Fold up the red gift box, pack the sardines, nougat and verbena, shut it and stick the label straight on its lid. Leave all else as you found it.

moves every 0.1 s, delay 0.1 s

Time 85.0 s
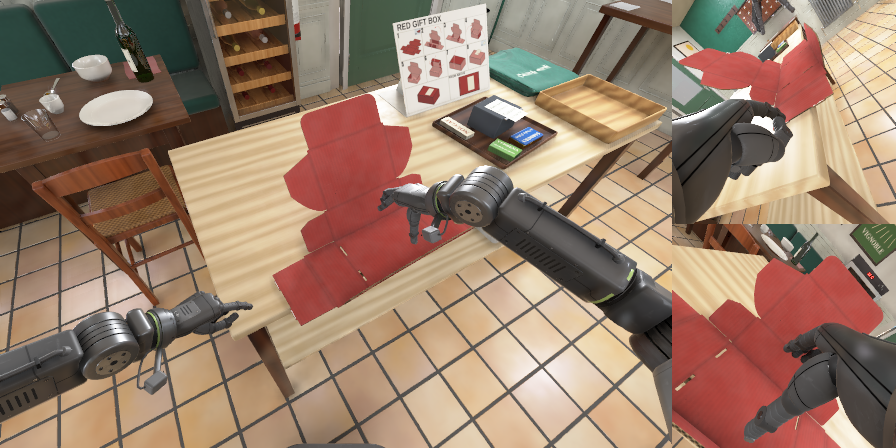C551 R531622352491599511439486578081t515490603i518587605m503590605r489590602l477587586e601591277 L445648310523596516433528431000t528435580i524408602m504466554r491468550l482468546e373578240 E500550

Le509521482
Le512526478
Le515530475
Le514525480
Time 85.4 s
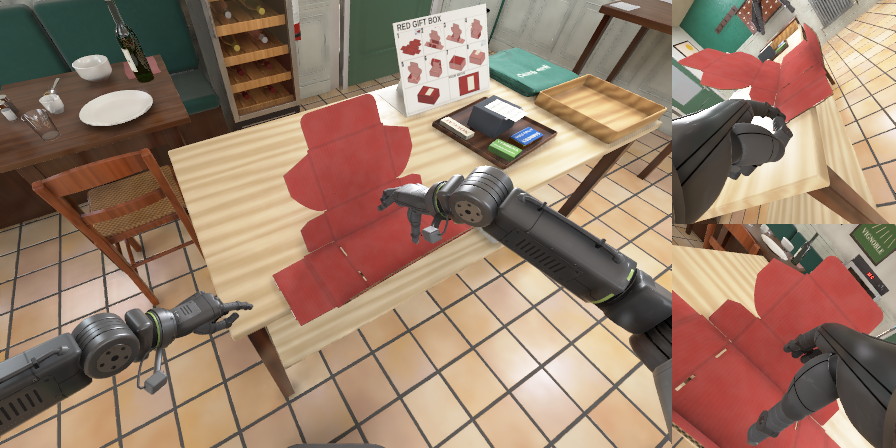C551 R531622352491599511439486578081t513489603i518587605m503590605r489590602l477585587e601590277 L445648310523596516433528431000t528435580i524408602m504466554r491468550l482468546e375583235 E500550

hold
hold
hold
hold
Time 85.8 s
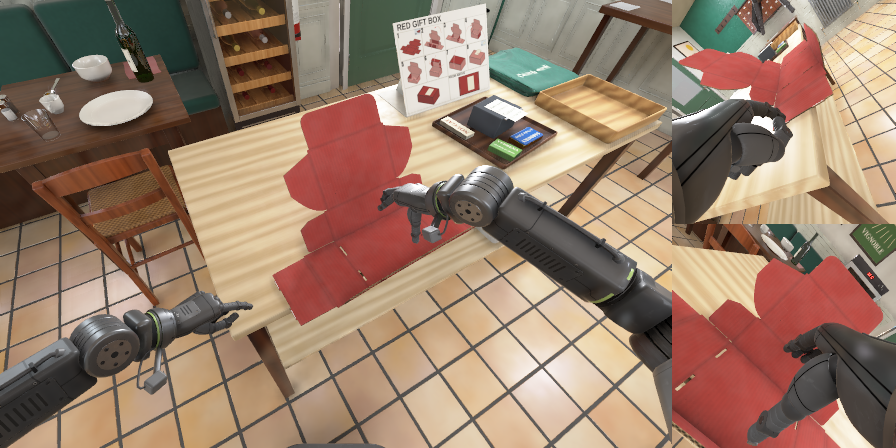C551 R531622352491599511439486578081t513489603i518587605m503590605r489590602l477585587e601590277 L445648310523596516433528431000t528435580i524408602m504466554r491468550l482468546e378589230 E500550

hold
R500499499e506486505
Re511473509
Re513463512
Re512461512
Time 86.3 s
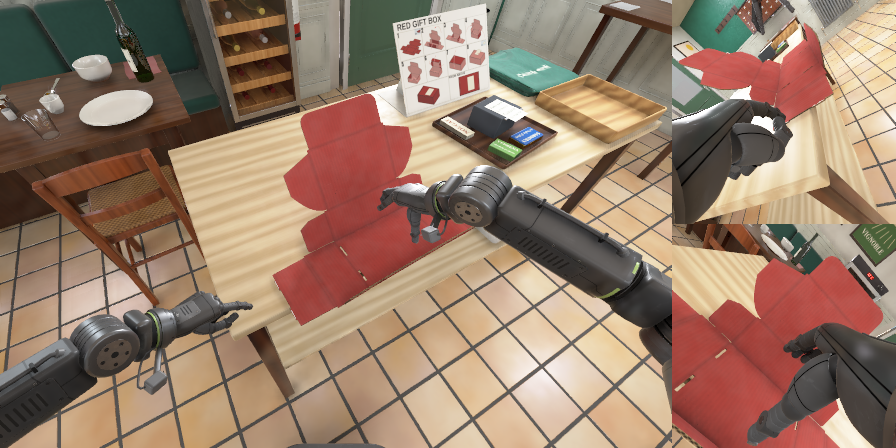C551 R530622352492599512439486578081t513489603i518587605m503590605r489590602l477585587e604584279 L445648310523596516433528431000t528435580i524408602m504466554r491468550l482468546e378589230 E500550

Re510461512
Re507463512
Re505462512
Re503467510
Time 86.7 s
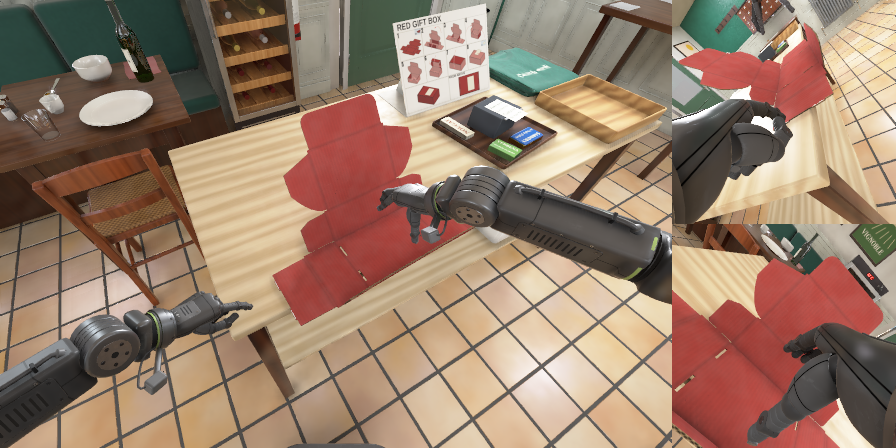C551 R530622352492599512439486578081t513489603i518587605m503590605r489590602l477585587e607572283 L445648310523596516433528431000t528435580i524408602m504466554r491468550l482468546e378589230 E500550

hold
hold
hold
hold
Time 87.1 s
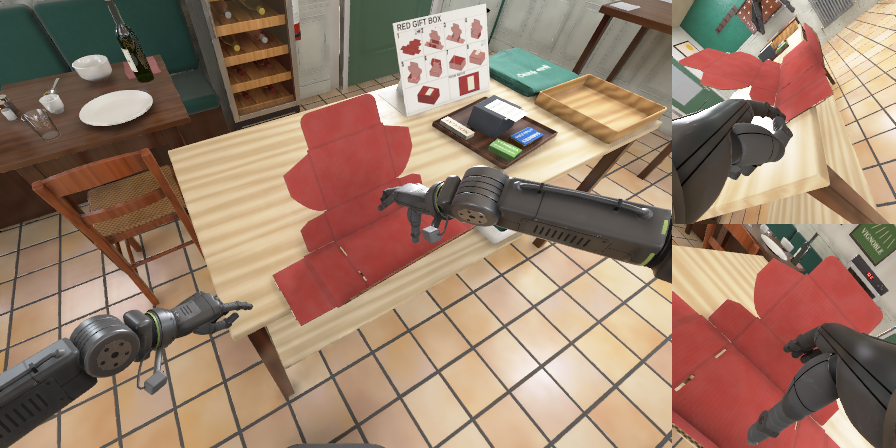C551 R531622352491599511440486578081t513489603i518587605m503590605r489590602l477585587e607567284 L445648310523596516433528431000t528435580i524408602m504466554r491468550l482468546e378589230 E500550

hold
R517504500499502501500 L520501516499501502500
R533509501499504502500 L540501533498502503500
R548513503498505503500 L557501548497503505500
R553515503498505503500 L564499553497504505500
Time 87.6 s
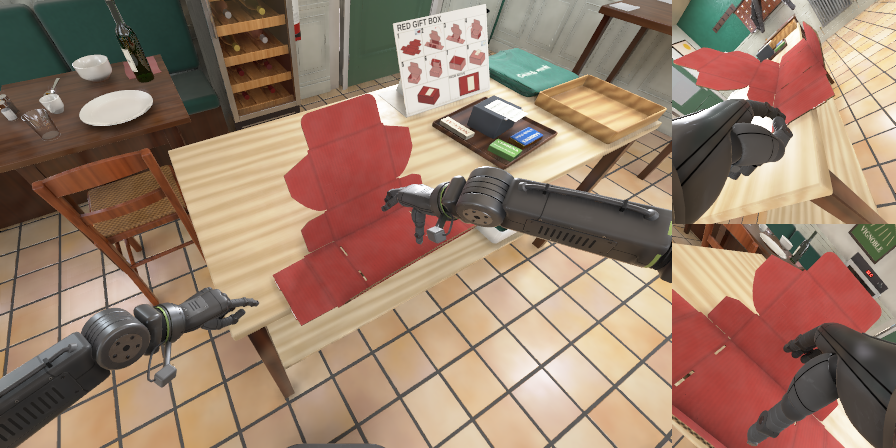C550 R535623352491599511441486579081t513489603i518587605m503590605r489590602l477585587e609567282 L450649314522596515432526432000t528435580i524408602m504466554r491468550l482468546e383596233 E500550

R554515503498506503500 L566499555497504505500
R551513502498506503500 L562499552497504505500
R536509501 L545498537
R520504500
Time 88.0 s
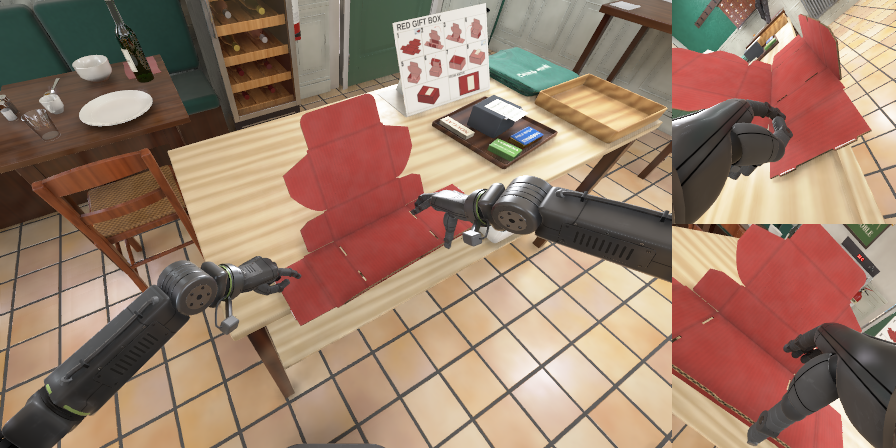C551 R551628353488599509446486583081t513489603i518587605m503590605r489590602l477585587e614566274 L470649331517598510428519434000t528435580i524407602m504466554r491468550l482468546e401612252 E500550

L509498506
hold
R499499499
hold
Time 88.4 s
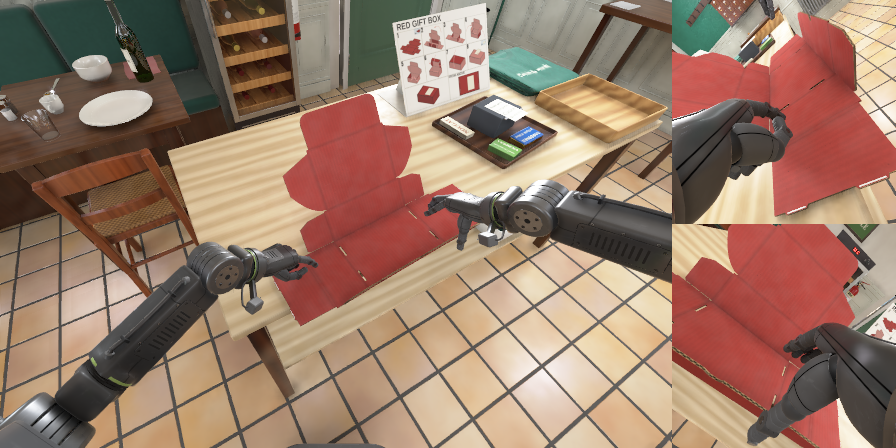C551 R556629353487599509448486584081t513489603i518587605m503590605r489590602l477585587e615565272 L476649336515598509426517435000t528435580i524407602m504466554r491468550l482468546e407614258 E500550

hold
R499504498 L519503511500498502500
R499509497 L539505524499497503500
R500514496e498501503 L556507534498495505500
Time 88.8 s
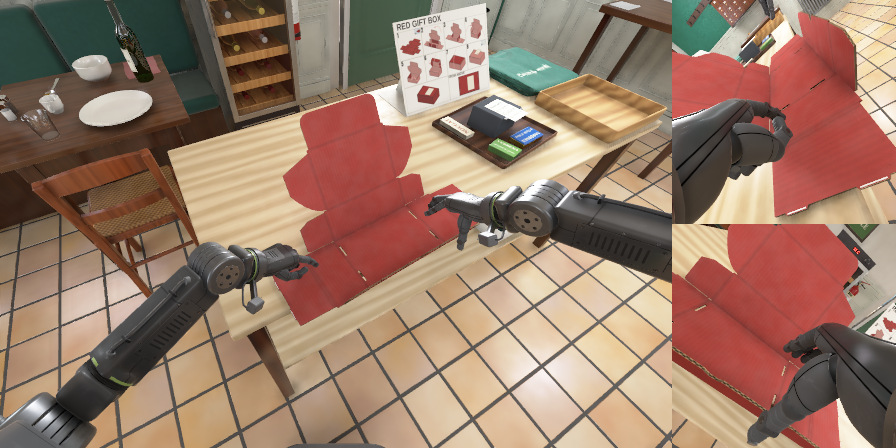C551 R556629353487599509448486584081t513489603i518587605m503590605r489590602l477585587e615566273 L479649337515599509427517434000t528435580i524407602m504466554r491468550l482468546e412616262 E500550

R501516496e498503502 L561507538498495505500
R501515497 L563507537498494505500e564496544
R500515496500501500500 L561507536498495505500e560488545
R499518496 L553510531499495504500e554486538
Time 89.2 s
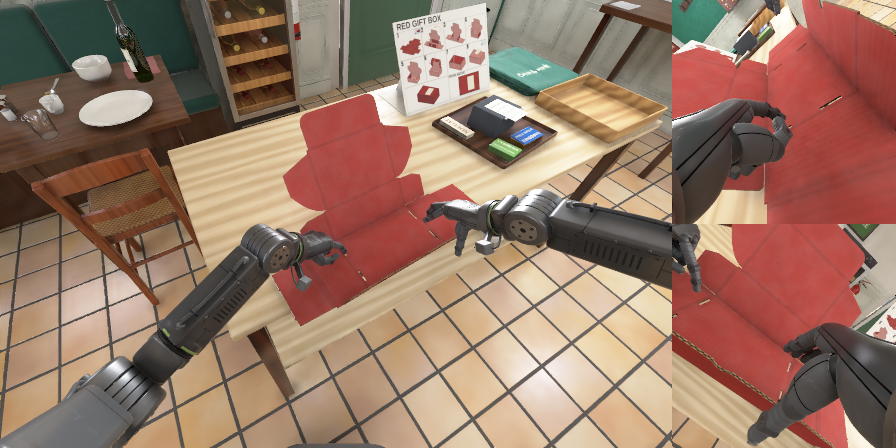C551 R556634352487599508448486584081t513489603i518587605m503590605r489590602l477585587e615566273 L495652347510599506429511430000t528435580i524407602m504466554r491468550l482468546e427617271 E500550

R499522496 L543515526499496504500
R499529497 L529519517
R498531499 L517520510
R493528506499500500500 L508514504
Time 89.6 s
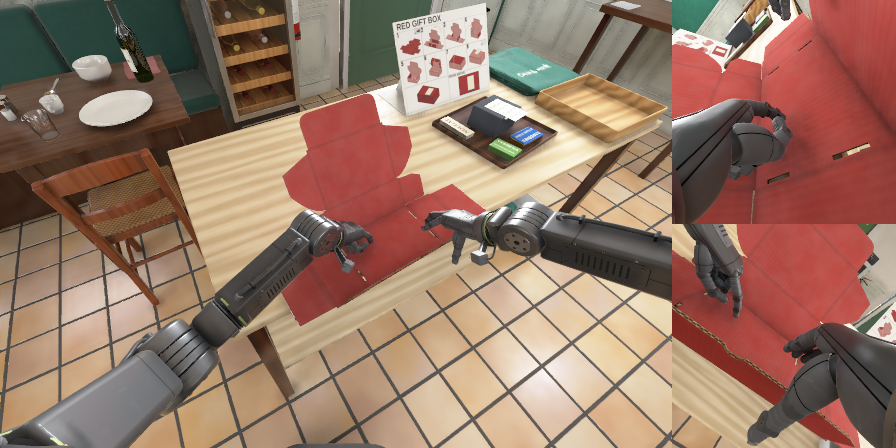C551 R556641352487599509449486585081t513489603i518587605m503590605r489590602l477585587e613569273 L511657357505600505432506427000t528435580i524407602m504466554r491468550l482468546e443613282 E500550

R489520515498500499500
R486513522497500498500 L500508500i500502501
R486509524495500496500 L500508501499500501500
R490509517491500494500 L499507500i500503501
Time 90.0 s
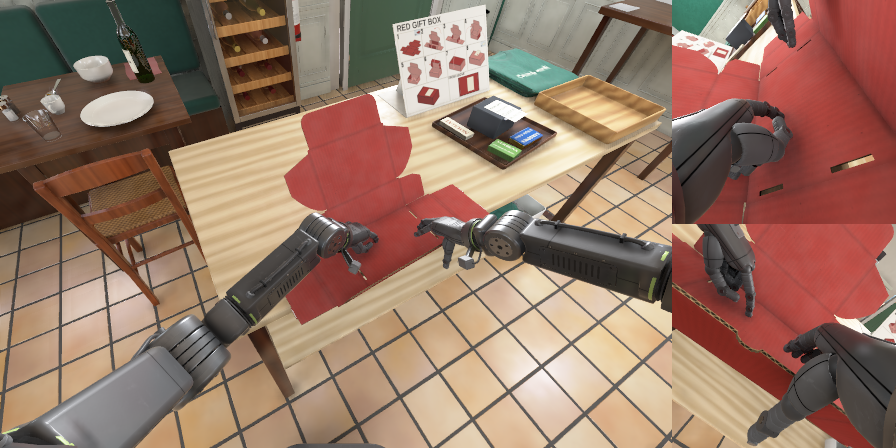C550 R554649356487599507449488585081t513489603i518587605m503590605r489590602l477585587e609574280 L513659359506600507432509427000t528435580i524405601m504466554r491468550l482468546e446612283 E500550

R496511507487500491500 Li500504502
R501514498483500489500t500501500 Li499505502
R504516492482500488500
R504511493486500491500 Li499506502
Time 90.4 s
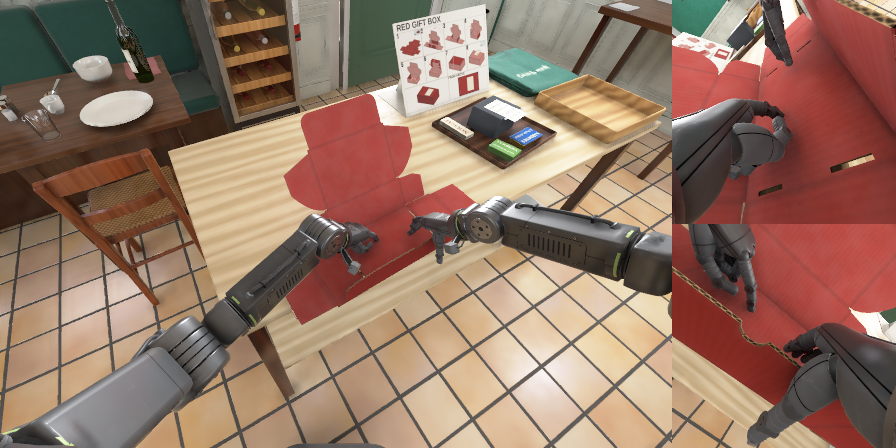C550 R552653359497600491448506585081t513489603i518587605m503590605r489590602l477585587e601574288 L513659359507600507432510427000t528435580i524404601m504466554r491468550l482468546e446613283 E500550

Li499507503
hold
Rm500496502 Li500508503
Li500509503
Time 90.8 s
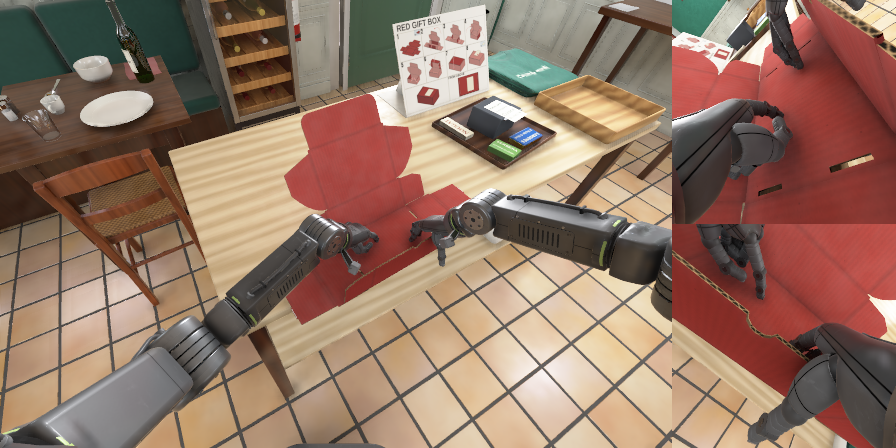C550 R553654358502599484449515585081t513490603i518588605m503593603r489590602l477585587e600574290 L513659359507600507432510427000t528435580i524404601m504466554r491468550l482468546e446613283 E500550

Rm500494503 Li500509503
Li500510504
Rt499500500m500493504 L491495495499501501500
Rm500493503 L480481489501503499500i499511504
Rm500492503 L463476480502504497500
Rt500501500 L449479471503505496500i499503500
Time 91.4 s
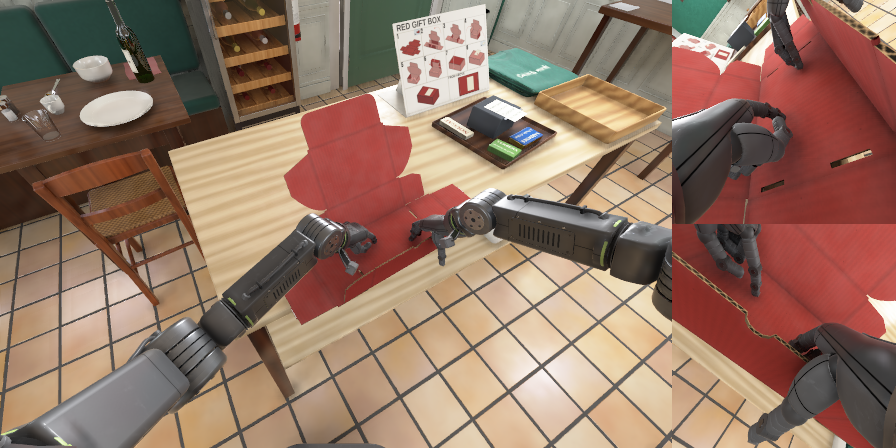C550 R553653358502599485449514585081t512489603i518588605m504592605r489590602l477586587e600573289 L511657358507599507432510428000t528435580i524411603m504466554r491468550l482468546e443613282 E500550

Rm499492503 L440487465502505495500i500495498
Rt501502500 L436493463502506495500i501493498
Rm499492503 L434496466502506494500
Rt501503500m499491502 L433498471502507493500
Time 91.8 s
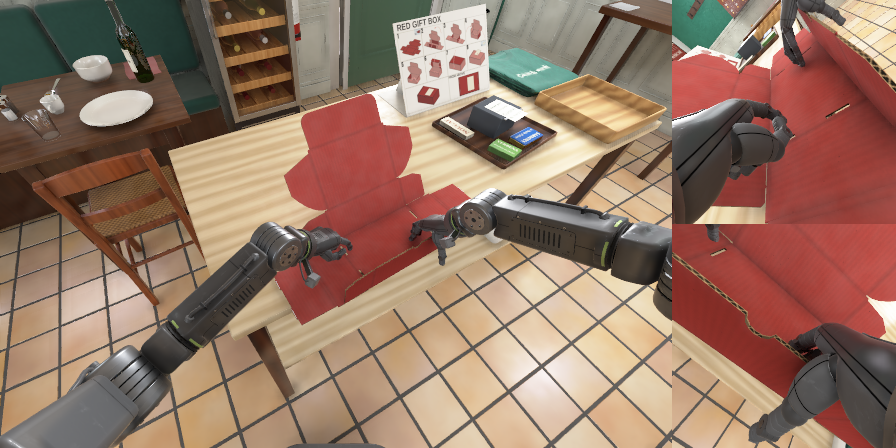C550 R553653358502599485449514585081t512491603i518588605m504591605r489590602l477586587e600573289 L495652348513599511429517432000t528435580i524411603m504466554r491468550l482468546e424616272 E500550

L433501483502508491500
Rt500502500m499491502 L433504497503509489500
Rt500501501 L439509517501508487500
Rm499490503 L447513536499506484500
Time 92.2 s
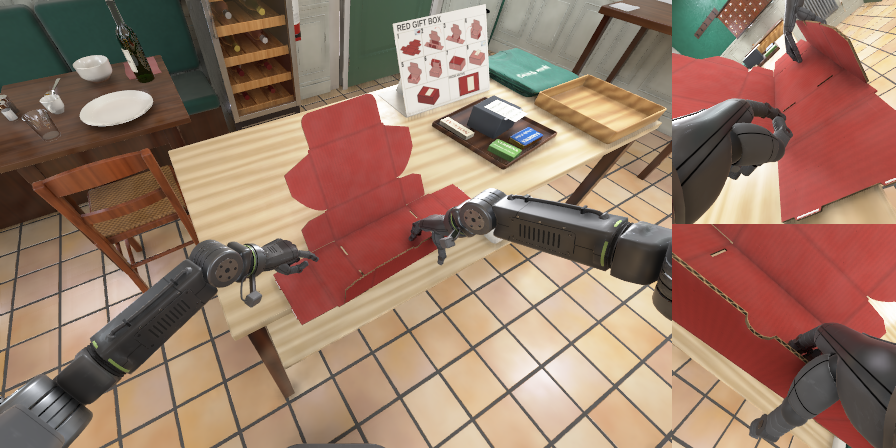C550 R553653358502599485449514585081t513493603i518588605m503591605r489590602l477586587e601573289 L474652342523597512425525439000t528435580i524408602m504466554r491468550l482468546e404611263 E500550

L464515549497504483500
Rt500501500m500490502 L481516553496503483500
Rm500490502 L504513544497502487500
Rt500500499m500490502 L523509531499501493500
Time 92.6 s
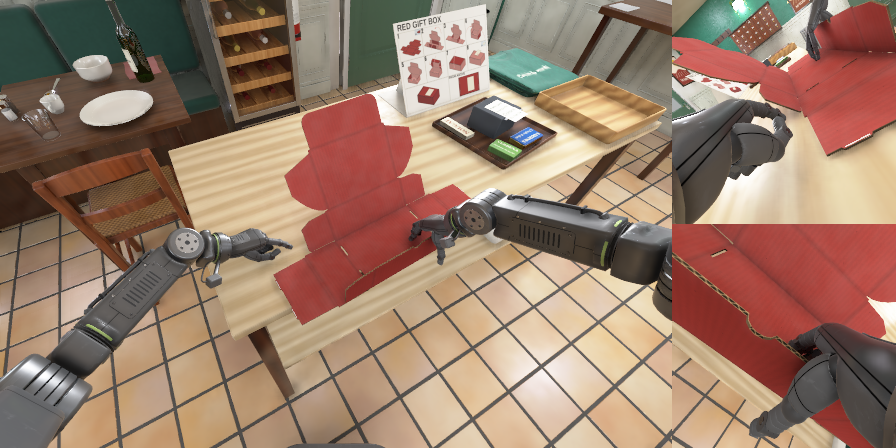C550 R553653358502599485449514585081t513494604i518588605m503591605r489590602l477587586e601573289 L460657355540591507427537442000t528435580i524408602m504466554r491468550l482468546e407608271 E500550

Rm500490502 L534504511501499500500
Rt500500501 L535500492503497505500
Rt500500501m500490502 L532493479505495509500
L531486473507494512500
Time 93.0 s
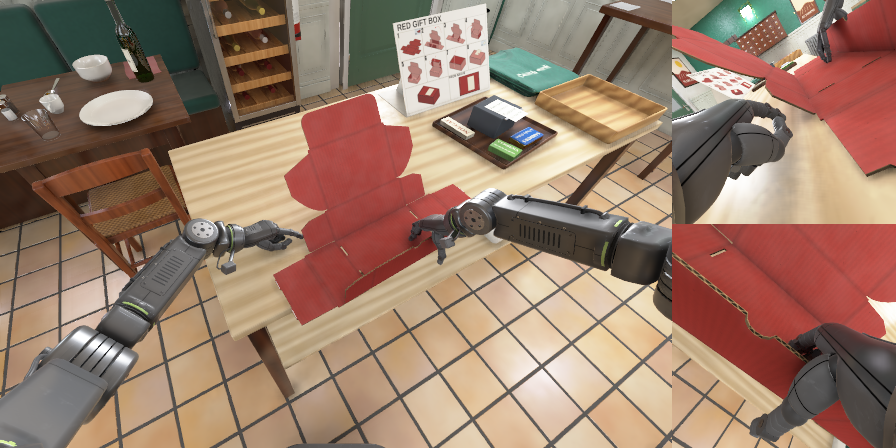C551 R553653357502599485448514585081t513494603i518588605m503590605r489590602l477587586e600573289 L468659361544589507429540442000t528435580i524408602m504466554r491468550l482468546e416609277 E500550

Rt500500499 L533480474506492513500i500499499
Rm500489502 L537478478505489513500e493504486
L540478485503485511500e513514489
Rt500501500e496499504 L541481492502481509500
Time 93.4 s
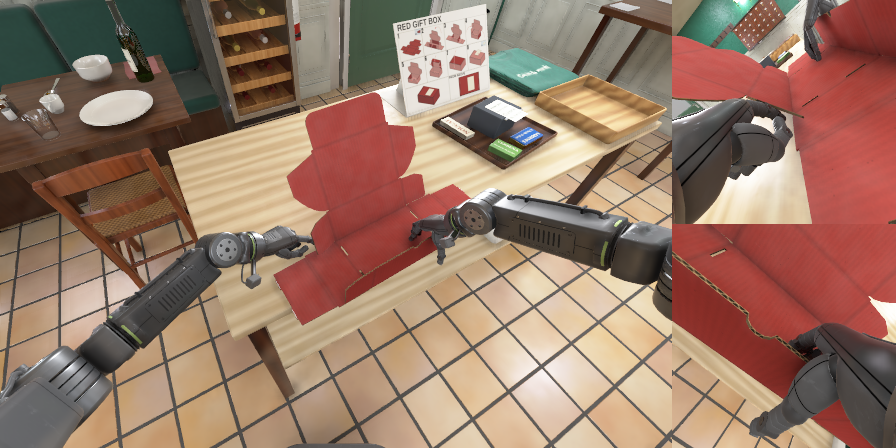C551 R553653357502599485449514585081t513494603i518588605m503591605r489590602l477587586e601573289 L478654353530594516428533438000t528435580i524409602m504466554r491468550l482468546e410610271 E500550

L540485499500478507500
Rt500501501 L539490504498476505500
Rm500488502 L536495509496475504500
L533500513495475504500e555510508
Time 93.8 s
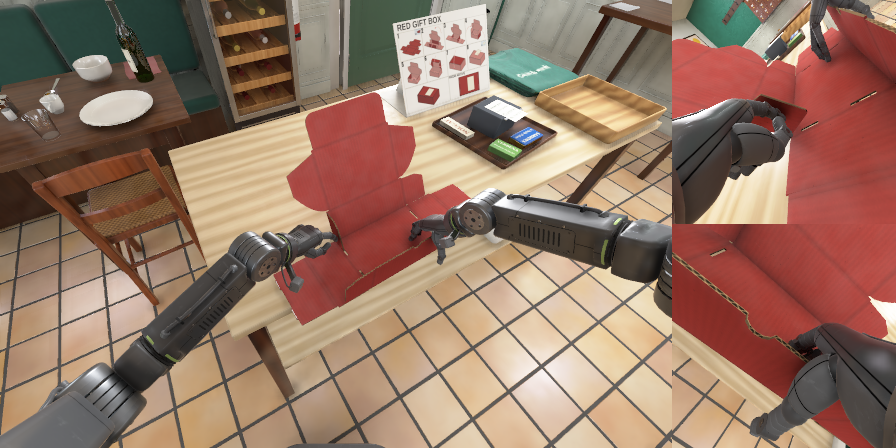C550 R553653358502599485449514585081t513494604i518588605m503591605r489590602l477587586e600572289 L492649352516596521443527422000t528435580i524409602m504466554r491468550l482468546e427619267 E500550

Rm500488503 L528504516496476503500e545502515
L522507518497479502500e534496519
Rt500499499 L515507514498485502500e524495515
L508505509499491501500e514496509
